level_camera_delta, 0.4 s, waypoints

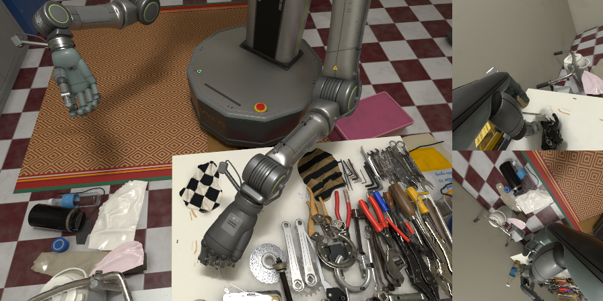R -414 575 491, 35 0 -94, 0 100 0, 18, tips 18 38 148, 25 74 149, 5 73 149, -15 75 145, -33 77 130. L -37 733 158, -16 97 -17, 57 23 79, 31, tips 18 -21 148, 18 -86 149, 7 -52 88, -12 -48 79, -25 -47 71. Camera 830, -1 85 52, 100 1 0

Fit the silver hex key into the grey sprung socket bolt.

R500500500500500500500i500500500m500500500r500500500l500501500 L499507504520467487495t500494500i500502500m500500500r500500501l500501500
